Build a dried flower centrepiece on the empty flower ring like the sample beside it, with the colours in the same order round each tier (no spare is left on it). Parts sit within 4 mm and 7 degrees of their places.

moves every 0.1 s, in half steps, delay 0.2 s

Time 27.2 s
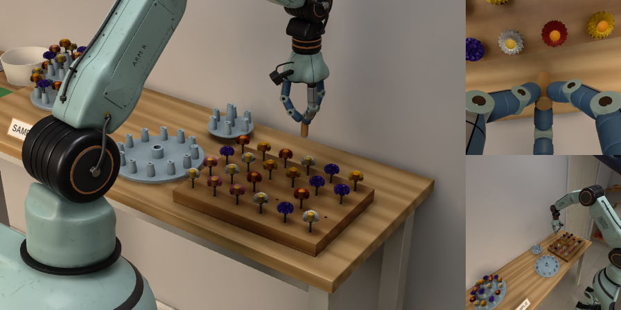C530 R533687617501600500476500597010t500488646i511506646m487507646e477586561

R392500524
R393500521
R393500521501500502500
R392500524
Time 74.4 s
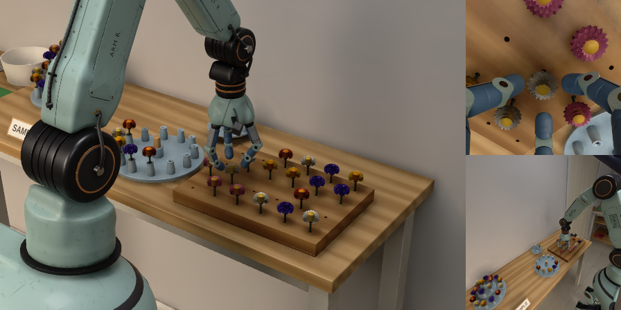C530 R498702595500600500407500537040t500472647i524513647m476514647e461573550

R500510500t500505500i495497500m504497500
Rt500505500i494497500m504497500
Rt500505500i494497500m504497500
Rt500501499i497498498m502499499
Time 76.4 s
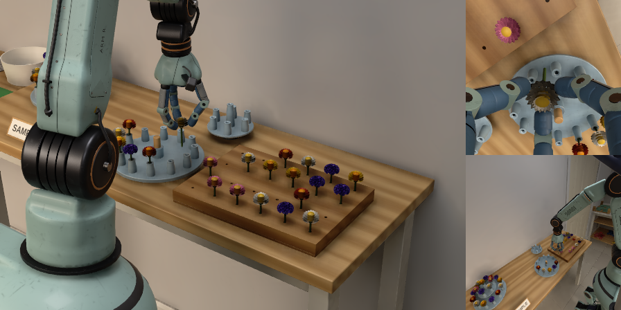C530 R469686610501600500401501515027t500478647i518510647m481511646e449568545

R491520505
hold
R500500500
hold
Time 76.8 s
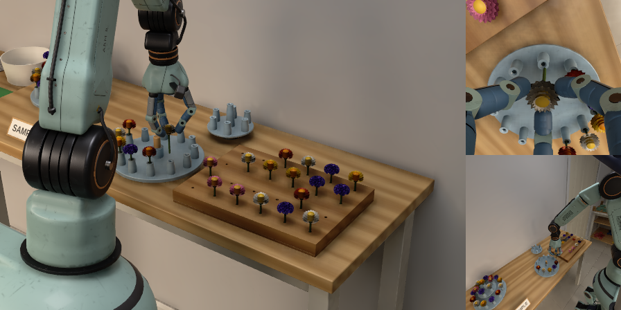C530 R464692613500600500401500511027t500478647i518510647m481511646e449570550

hold
R501500497504500500500
R500502496511500499500
R500506496512500498500
R500508496511500499500
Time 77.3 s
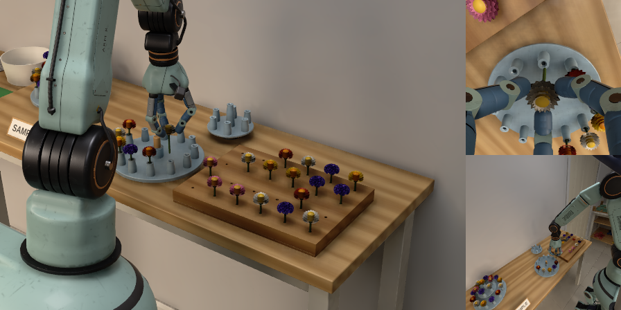C530 R464692613500600502401500511027t500478647i518510647m481511646e449570550

R501512497508500498500
R499518498506500499500
R499522498
R500522500
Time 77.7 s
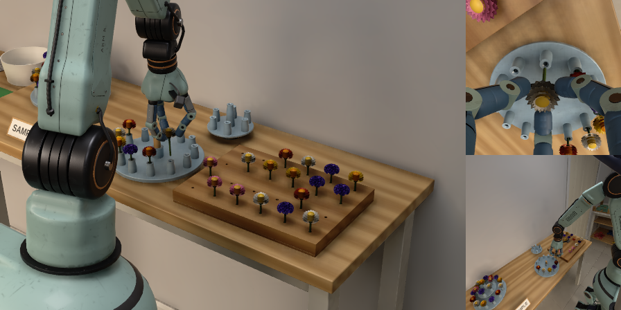C530 R464694612502600510401501511027t500478647i518510647m481511646e448569547

R500526500
R500528500
R500526500
R500524500t500504498i496498498m504498498
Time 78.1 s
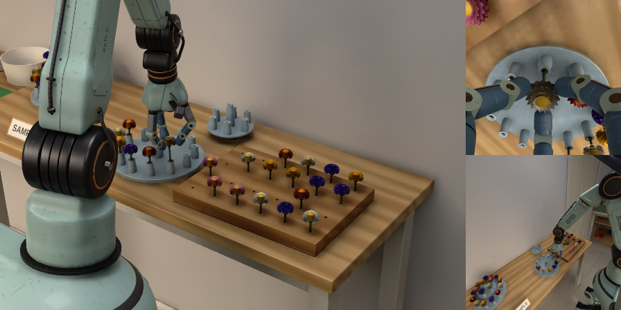C530 R464699612502599510401500511027t500478647i518510647m481511646e449570550

R500516500t500501500i499499500m501499500
R500508500t500499500i501500500m499501500
Rt500496500i503501500m497502500
Rt500495500i504502500m496502500
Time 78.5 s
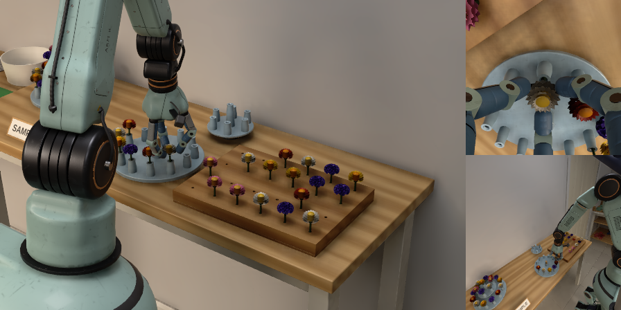C530 R464704612502599510401501511028t500478647i519510647m480511647e451572554

Rt500495500i505504500m496502500
Rt500497500i504503500
Rt500499500i502502500m499501500
R500488500
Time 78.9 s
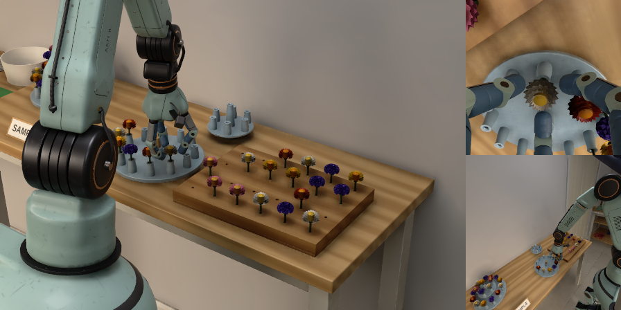C530 R464704612502599510401501511038t500472647i523513647m476513647e451572554

R502470499497500499500
R519460496497502499500
R542458490496502500500
R570470481496506500500
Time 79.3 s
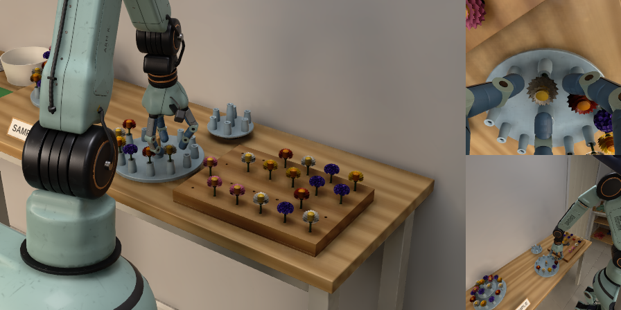C530 R464700612502600509401501511040t500472647i524514647m476514647e450571552

R593482477496510500500
R603490474496512500500
R604492473497514502500
R606492472496514500500
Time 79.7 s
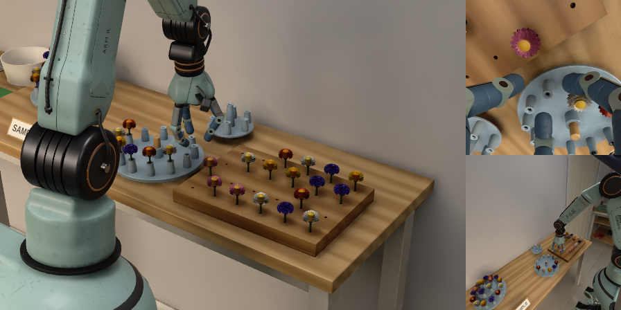C530 R481694608502600506401501516040t500472647i524514647m476514647e452570548

R604492473496512500500
R601496475496512500500
R598502474496512500500
R576512480496510500500
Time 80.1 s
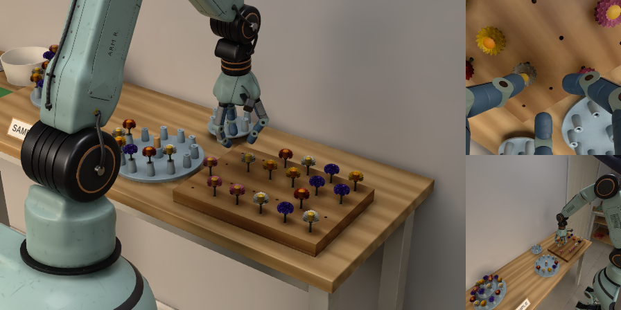C530 R504692603500600504403499526040t500472647i524514647m476514647e460572549

R544520489496506500500
R519518496
hold
R500502500499500498500
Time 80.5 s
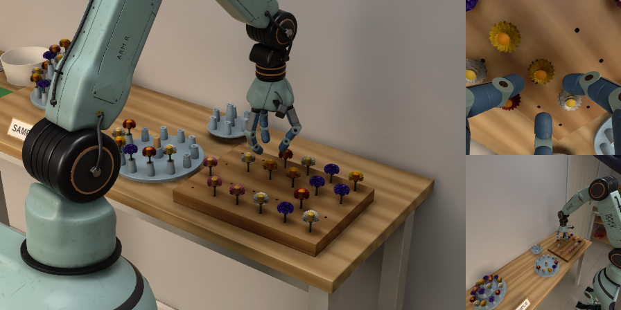C530 R518695599499600501405499531040t500472647i524514647m476514647e468577552

hold
hold
R500506500
R499516498
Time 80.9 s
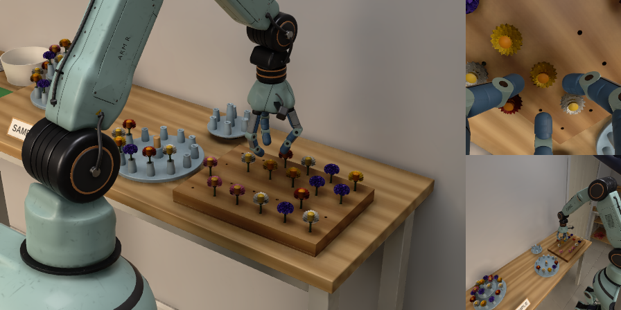C530 R518696599500600500405500532040t500472647i524514647m476514647e469577553

R501526497
R501534497
R500534500
R500528500t500503500i497498500m502499500
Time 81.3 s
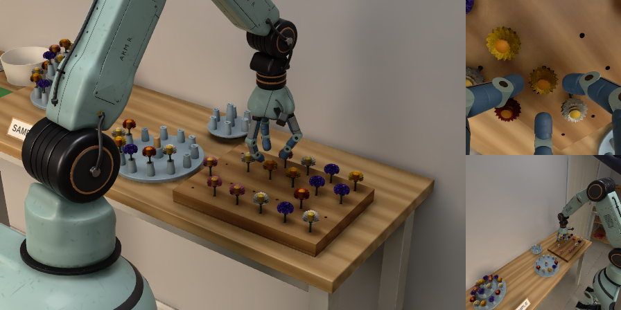C530 R518700599500600500405500532040t500472647i524514647m476514647e470578554

R500520500t500505500i495497500m504497500
R500510500t500505500i495497500m504497500
R500504500t500505500i495497500m505497500
Rt500505500i495497500m505498500
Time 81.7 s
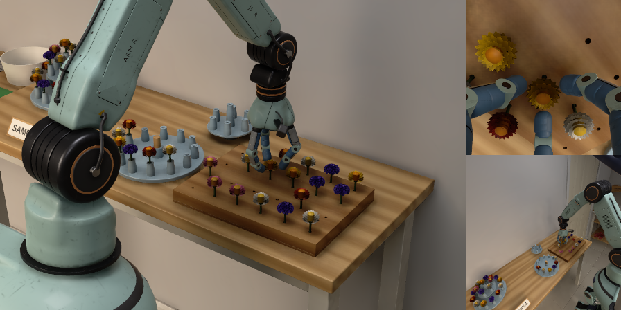C530 R518705599500600500405500532033t500475647i521512647m478512647e473581556

Rt500501500i499499500m502499500
Rt500503498i495497497m505497497
Rt500504498i493496496m506496497
R500492500t500505498
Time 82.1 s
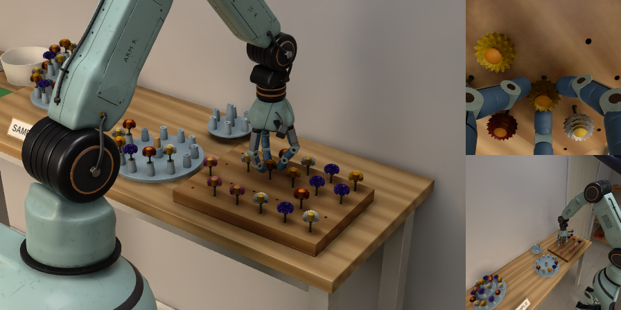C530 R518705599500600500405500532028t500478647i519511648m481511647e473581557

R500476500m505497498
R498456501i494497498
R497440502
R488430507500510500500
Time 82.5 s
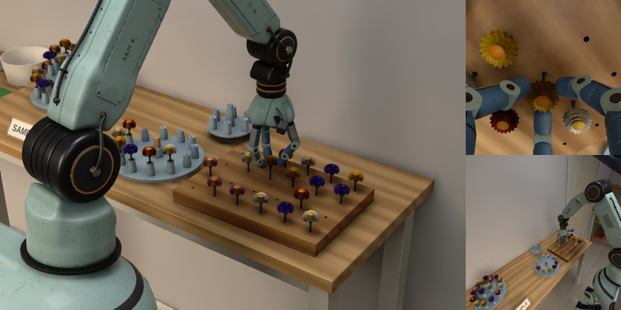C530 R518702599500600500405500532027t500478647i518510647m481510646e472580556

R475426512500522500500
R456438520500530500500
R441454529498532501500
R430474535498532501500
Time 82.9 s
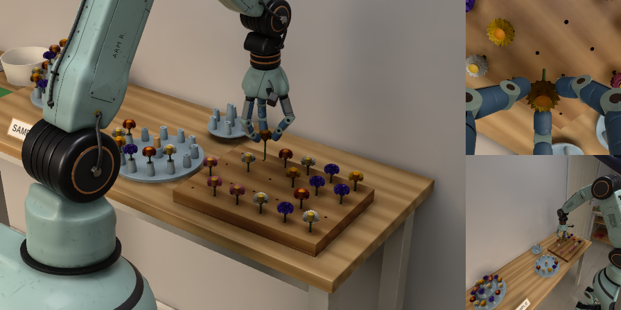C530 R514687601501600501409500542027t500478647i518510647m481510646e465574550

R427488537501532502500
R422498537501534502500
R422504537500534500500
R425510538500534500500
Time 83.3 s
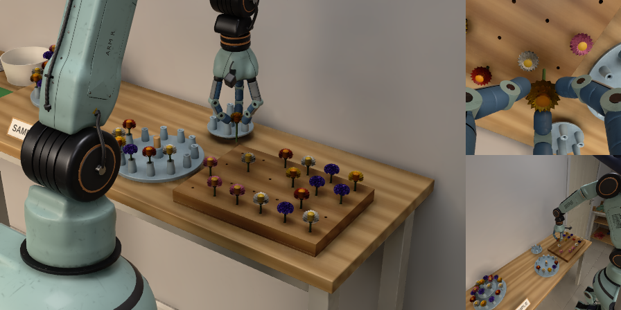C530 R498682608500600500422500563027t500478647i518511647m481510646e458571548

R425512538501534502500
R427518537501532502500
R432526534501532502500
R451534523501524502500
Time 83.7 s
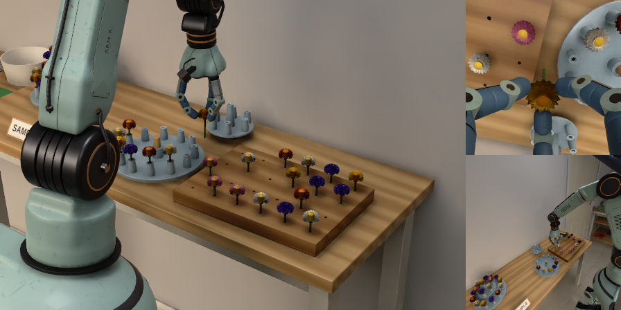C530 R481684616501600499440501580027t500478647i518511647m481510646e453571550

R475536512503514501500
R491526505
hold
R500502500500500500500
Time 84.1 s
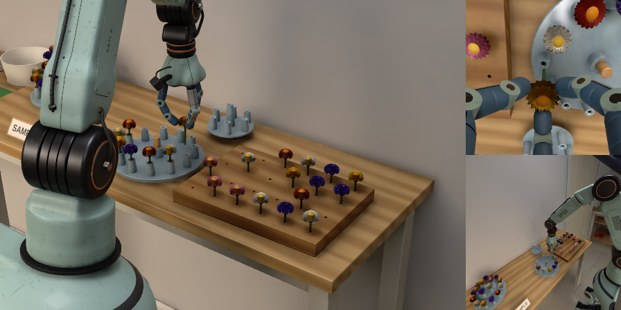C530 R472691620500600500453500588027t500478647i518511647m481510646e452573555

hold
hold
R501502497503500496500
R501508497504500491500
R498512497504500491500
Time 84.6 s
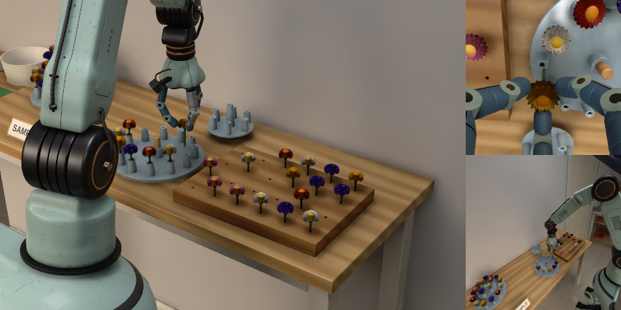C530 R472692620500600500453500588027t500478647i518511647m481510646e452573556

R497516499504500495500
R498520501
R500524500
R500526500
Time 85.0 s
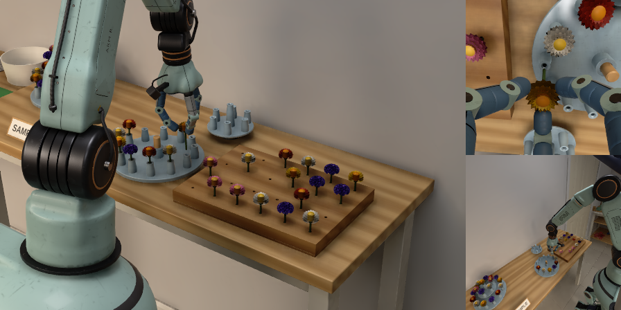C530 R472694619506600503453500588027t500478647i518511647m481510646e451573555

R500528500
R500528500
R500526500i495496498m505498498
R500518500t500502499i498498499m502499499
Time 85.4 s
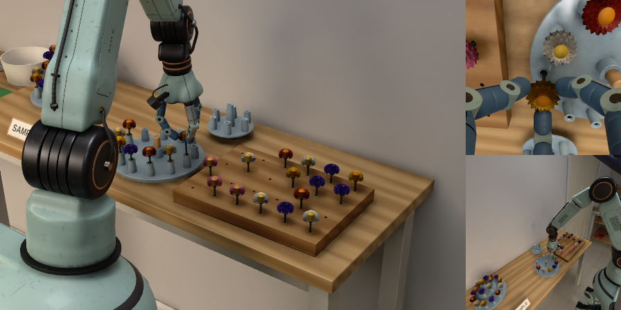C530 R472700620506600503453500588027t500478647i518511647m481510646e453575559

R500510500t500499500i500501500m499500500
Rt500497500i502502500m498501500
Rt500495500i504502500m496502500
Rt500495500i506503500m495503500
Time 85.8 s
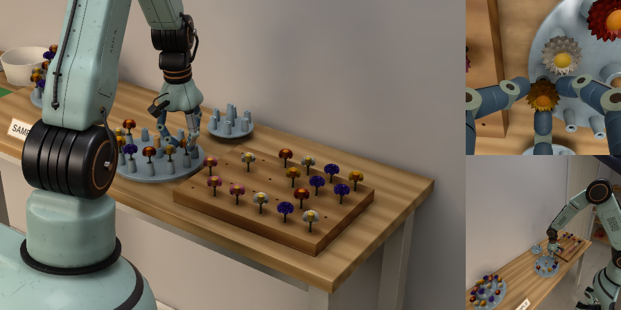C530 R472704620506600503453500588028t500478647i519511647m480511647e453576561

Rt500497500i504502500m497502500
hold
R500492500
R500476500
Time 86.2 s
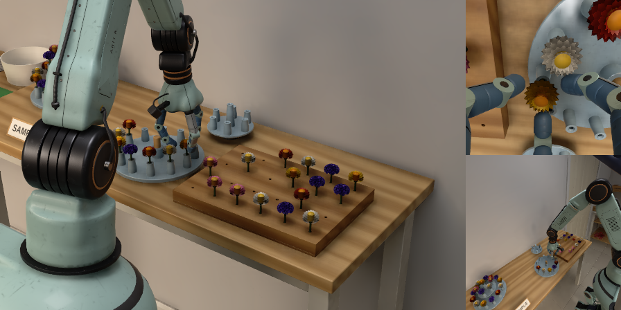C530 R472704620506600503453500588039t500472647i524514647m476513647e453576561

R510462494
R530460481498498501500
R553468468
R578480459499496503500
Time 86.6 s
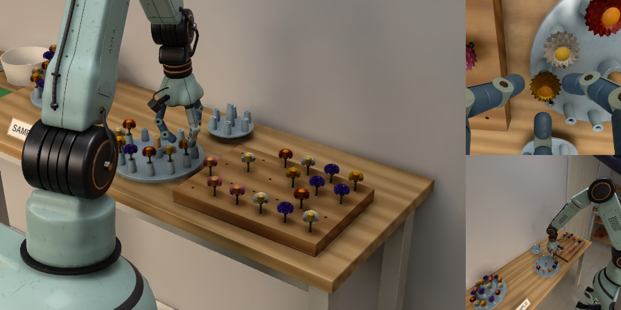C530 R473699619506600504453500588040t500472647i524514647m476513647e453574558

R589488450499492503500
R592492448498492501500
R594494447498492501500
R594496447497492502500
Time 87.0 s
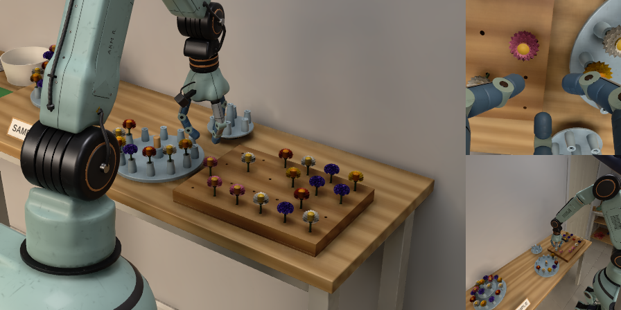C530 R488694611503600503450499587040t500472647i524514647m476513647e456572552

R594496447496492500500
R593494450497492499500
R592494448497494499500
R592494448498494501500
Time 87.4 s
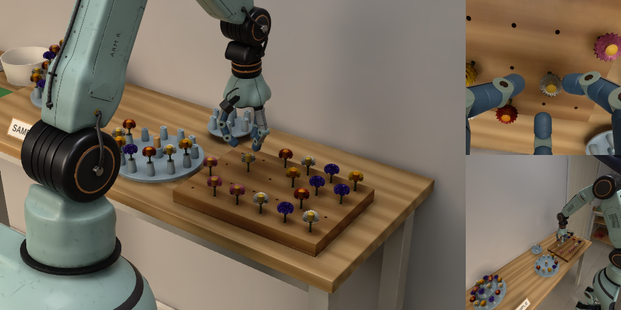C530 R509693600502600502445499583040t500472647i524514647m476513647e463574550

R591496449498492501500
R587502451497492499500
R573510459497494499500
R546520476
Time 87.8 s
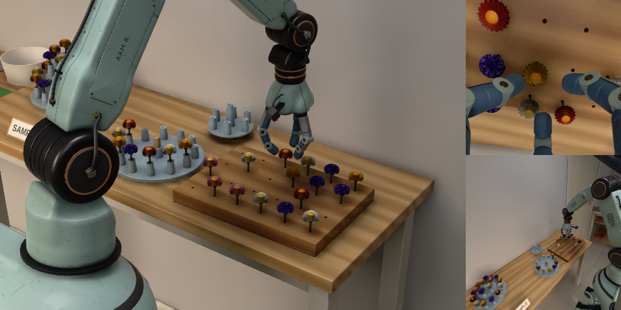C530 R529692589500600501440499580040t500472647i524514647m476513647e472576548

R524520489498498501500
R509512495
hold
hold
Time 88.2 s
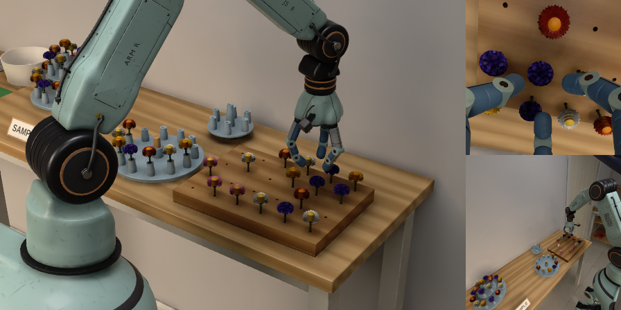C530 R541695583500600500438500578040t500472647i524514647m476513647e479581549

hold
R500510500
R500520500
R500530500
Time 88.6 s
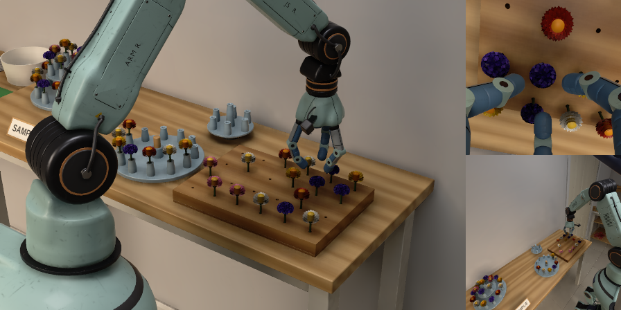C530 R541696583500600500438500578040t500472647i524514647m476513647e480581549

R500532500
R500532500
R500526500t500505500i495497500m505498500
R500518500
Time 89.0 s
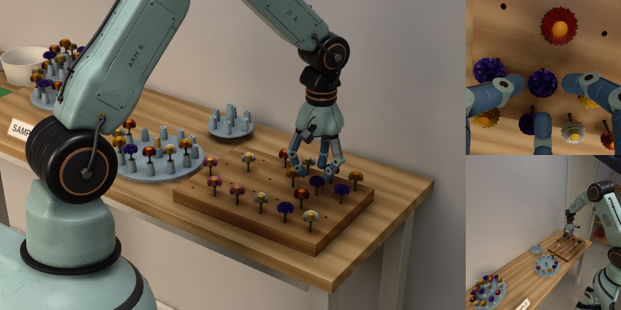C530 R541701583500600500438500578040t500472647i524514647m476513647e482583550

R500510500t500505500i495497500m505498500
Rt500505500i494497500m505497500
Rt500505500i494497500m504497500
Rt500502499i496498498m503498499
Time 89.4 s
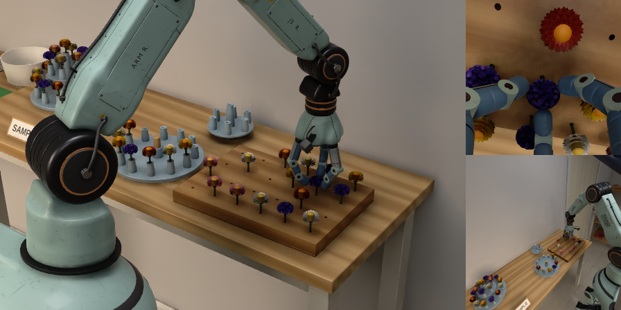C530 R541706583500600500438500578030t500477647i520511647m480512647e484585551

Rt500504498i493496496m506496497
R500498500
R500484500i494496497m506497497
R498466501m506498497
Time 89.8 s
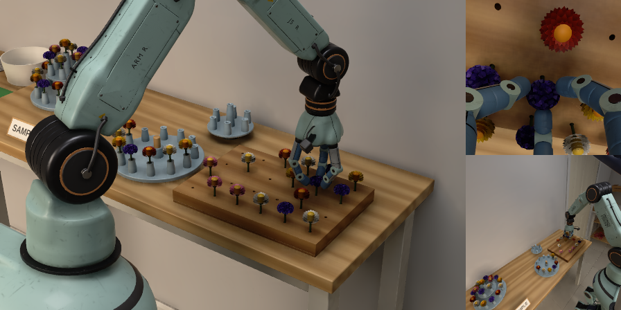C530 R541705583500600500438500578027t500478647i518511647m481511647e484585551

R497444502
R491426505
R474416519500502500500
R455418534
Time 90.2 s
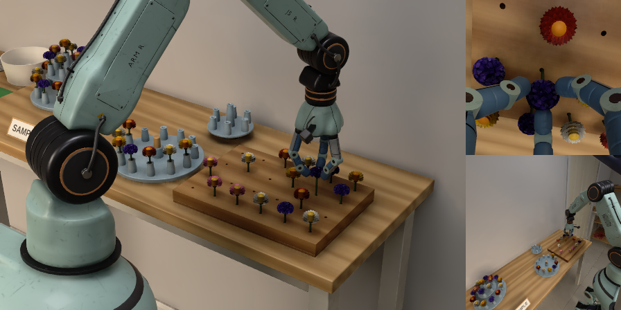C530 R541698583500600500438500578027t500478647i518510647m481511646e481582550

R436436550
R423460559
R416484566
R414498567
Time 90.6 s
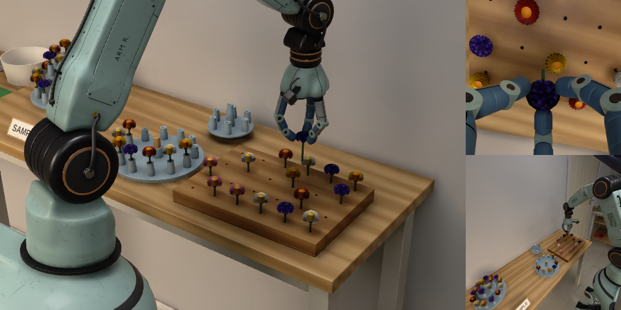C530 R529681591500600500438500579027t500478647i518510647m481511646e467574547

R412508568
R415512569
R415516569
R414516567503500501500
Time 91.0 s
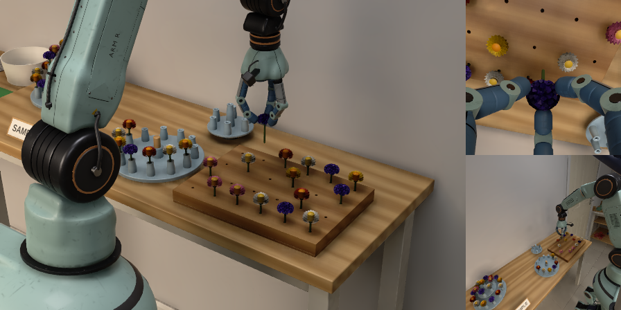C530 R512680604500600499438501579027t500478647i518510647m481511646e462573549

R414516567
R414516567
R417520565
R425526558
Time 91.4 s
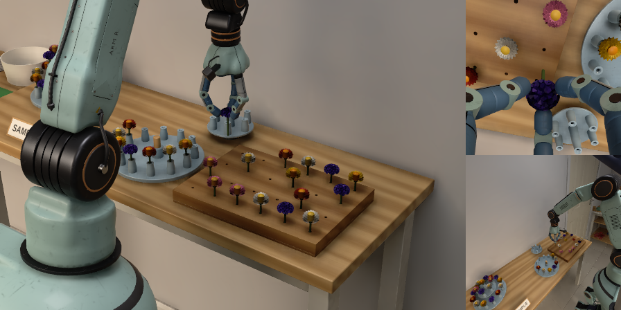C530 R493683618501600500438501579027t500478647i518510647m481511646e458573554

R449532540500502500500
R475532521
R491522508
hold
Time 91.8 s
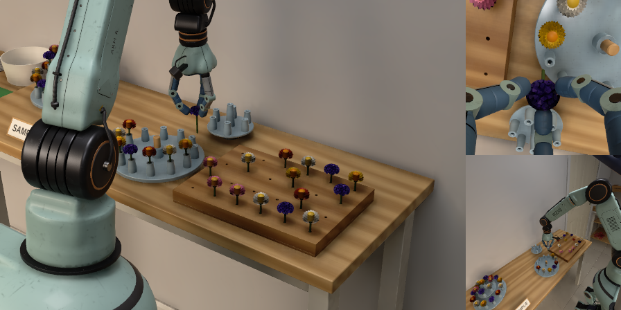C530 R477689630501600499439501579027t500478647i518510647m481511646e455577562

hold
hold
R501504497504500500500i495497497m504497498
R500510496506500499500
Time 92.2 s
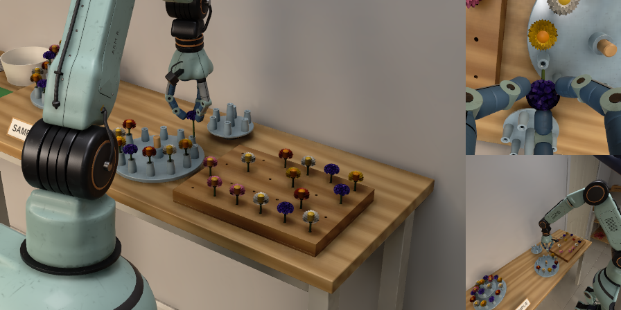C530 R476692630501600500439501579027t500478647i518510647m481511646e455578563

R498514497503500498500
R499516498
R500520500
R500524500502500499500
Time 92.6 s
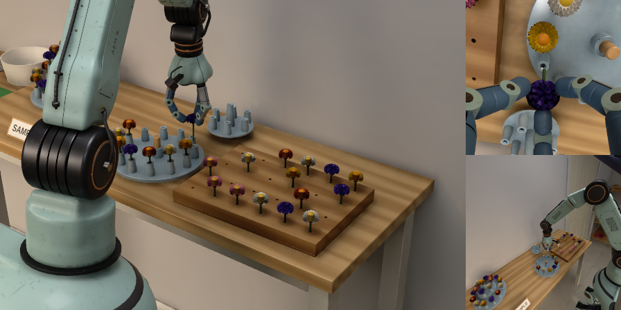C530 R476694630501600502439499579027t500478647i518510646m481510646e455577563

R500526500t500505497i495497498m505498498
R500526500
R500526500
R500524500t500503499i496497499m504498499
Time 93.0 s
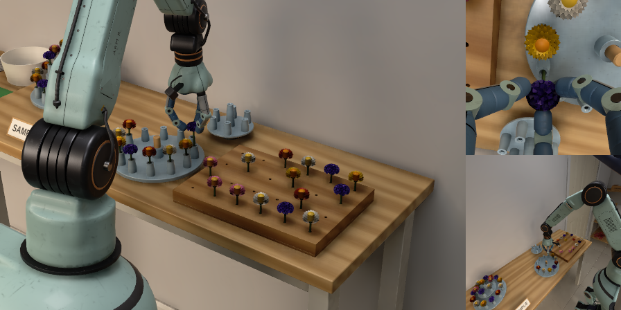C530 R476699630502600503439499579027t500478646i519511646m481511646e455579565

R500516500t500501500i499499500m501499500
R500508500t500499500i501500500m499500500
Rt500497500i502502500m497501500
Rt500495500i504502500m496502500
